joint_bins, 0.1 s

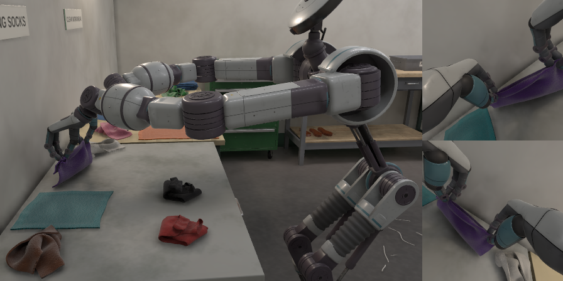R joints 116 41 -90 77 57 -50 46, 986 -241 917, 13 1 -99, 99 4 13, 1, tips 22 47 153, 30 68 155, 6 68 154. L joints 113 11 -85 58 50 -55 48, 1025 -65 913, 14 -2 -99, -98 15 -14, 0, tips 23 -49 152, 30 -71 154, 6 -69 154. Torso joints 391. Base. Camera 666 1332 1394, -12 -95 -30, -99 12 1

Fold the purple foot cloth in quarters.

126 128 128 128 126 129 129 0 128 128 128 128 128 128 128 128 128 127 128 126 128 127 130 130 0 128 128 128 128 128 128 128 128 128 128 128 128 128
